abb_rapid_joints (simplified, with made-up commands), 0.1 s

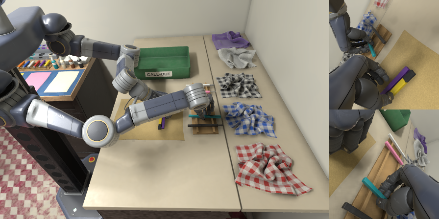R joints 7 79 -57 29 88 -72 -82, 695 -45 26, 28 0 -96, 0 100 0, 5, tips 16 36 125, 22 56 126, 4 56 125, -13 51 122, -28 52 109. L joints -1 73 -76 81 30 -99 58, 531 -35 24, 3 28 -96, -99 12 0, 24, tips 15 -27 124, 21 -66 126, 4 -66 125, -13 -67 121, -28 -68 109. Torso joints 561. Base. Camera 602 -637 641, -7 71 -70, 100 4 -7
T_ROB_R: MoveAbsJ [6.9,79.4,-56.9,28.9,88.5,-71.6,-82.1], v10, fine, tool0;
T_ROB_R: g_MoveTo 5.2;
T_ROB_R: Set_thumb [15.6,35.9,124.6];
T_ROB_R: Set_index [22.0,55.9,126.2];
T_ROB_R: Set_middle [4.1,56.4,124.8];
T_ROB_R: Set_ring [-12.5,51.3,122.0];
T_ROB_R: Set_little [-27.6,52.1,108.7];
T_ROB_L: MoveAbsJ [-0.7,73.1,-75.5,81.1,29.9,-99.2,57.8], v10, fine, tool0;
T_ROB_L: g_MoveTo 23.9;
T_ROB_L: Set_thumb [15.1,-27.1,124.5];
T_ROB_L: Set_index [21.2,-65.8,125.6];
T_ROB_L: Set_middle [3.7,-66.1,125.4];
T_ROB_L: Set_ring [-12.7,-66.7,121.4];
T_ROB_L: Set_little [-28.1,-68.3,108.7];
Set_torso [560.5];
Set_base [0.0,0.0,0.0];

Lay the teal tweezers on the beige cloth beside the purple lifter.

T_ROB_R: MoveAbsJ [7.0,79.5,-56.9,29.0,88.4,-71.7,-82.0], v20, fine, tool0;
T_ROB_R: g_MoveTo 0.0;
T_ROB_R: Set_thumb [17.1,52.1,118.9];
T_ROB_R: Set_index [20.3,46.2,122.7];
T_ROB_R: Set_middle [4.3,53.5,123.0];
T_ROB_R: Set_ring [-12.1,49.1,121.1];
T_ROB_R: Set_little [-27.5,52.0,108.8];
T_ROB_L: MoveAbsJ [-0.6,73.2,-75.4,81.2,30.0,-99.4,57.7], v10, fine, tool0;
T_ROB_L: Set_thumb [15.0,-26.7,124.5];
T_ROB_L: Set_index [21.2,-66.5,125.7];
T_ROB_L: Set_middle [3.7,-66.2,125.4];
T_ROB_L: Set_ring [-12.7,-66.6,121.4];
T_ROB_L: Set_little [-28.0,-68.0,108.7];
Set_base [-0.1,-0.1,0.0];
